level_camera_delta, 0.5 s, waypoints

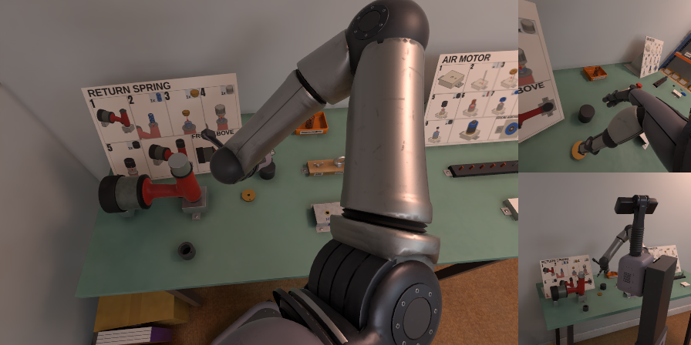R -23 537 387, -26 90 35, 85 4 52, 78, tips 13 -6 104, 20 84 105, 6 85 105, -9 34 55. Base. Head -37 57. Camera 716, 0 84 55, 100 0 0

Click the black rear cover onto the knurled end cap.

R576612551529471519501t500500500i500500500m500500500r500500500 B500500500 E501500
